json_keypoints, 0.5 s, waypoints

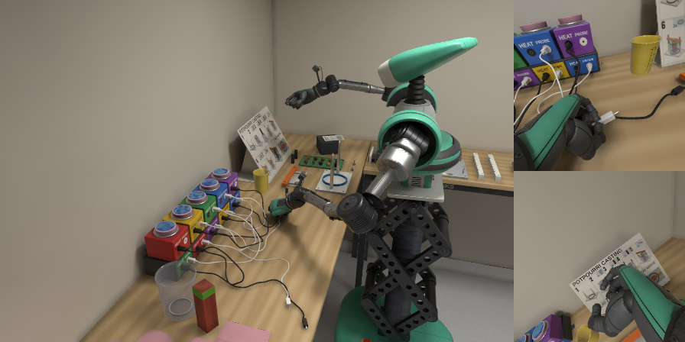R 551 -242 362, 51 72 -47, 76 -63 -16, 16, tips 17 25 107, 17 69 108, 7 44 74, -10 40 66, -21 39 60. L 481 122 -3, 6 -45 -89, -99 -11 -1, 0, tips 18 -45 104, 19 -60 105, 7 -44 69, -10 -40 61, -21 -40 55. Base. Camera 49 1494 895, 33 -84 -43, -94 -35 -4
{"right": {"points": [490.3, -329.0, 418.1, 537.4, -230.8, 364.6, 564.5, -253.6, 358.7], "thumb": [17.4, 25.3, 106.6], "index": [17.2, 68.5, 107.8], "middle": [6.6, 44.0, 74.3], "ring": [-9.9, 40.2, 66.1], "little": [-21.4, 39.3, 59.9]}, "left": {"points": [473.9, 176.1, 103.4, 470.9, 120.7, -3.4, 490.7, 123.0, -3.3], "thumb": [18.3, -44.7, 104.4], "index": [18.9, -60.0, 105.0], "middle": [6.6, -44.0, 69.4], "ring": [-9.7, -40.2, 61.4], "little": [-20.9, -40.0, 55.1]}, "base": [0.0, 0.0, 0.000]}

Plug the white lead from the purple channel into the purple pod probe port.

{"right": {"points": [491.1, -329.5, 417.6, 538.2, -231.2, 364.1, 565.4, -254.1, 358.2], "thumb": [17.4, 25.1, 106.6], "middle": [6.6, 44.0, 74.4], "ring": [-9.9, 40.2, 66.2], "little": [-21.2, 39.3, 60.0]}, "left": {"points": [474.1, 175.8, 103.3, 471.0, 120.5, -3.7, 490.9, 122.7, -3.5], "thumb": [19.8, -54.1, 98.3], "index": [20.6, -50.8, 101.8], "middle": [6.6, -44.1, 63.6], "ring": [-9.6, -41.1, 57.1], "little": [-21.3, -41.0, 51.3]}, "base": [0.1, -0.1, 0.000]}
